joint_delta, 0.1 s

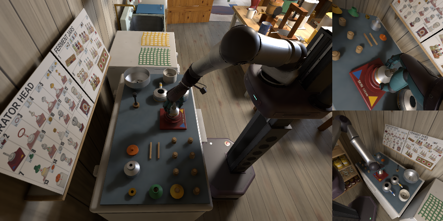R joints -29 70 -47 118 -50 -64 45, 484 -8 110, 2 1 -100, 88 48 2, 57, tips 15 10 125, 24 83 125, 7 83 126, -10 40 64, -21 39 58. Torso joints 883. Base. Camera 562 585 801, -4 -64 -77, -100 1 4

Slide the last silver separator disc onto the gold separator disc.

R494478488508479505511508t500496500i500504500m500504500r500500500l500500500 B500500500
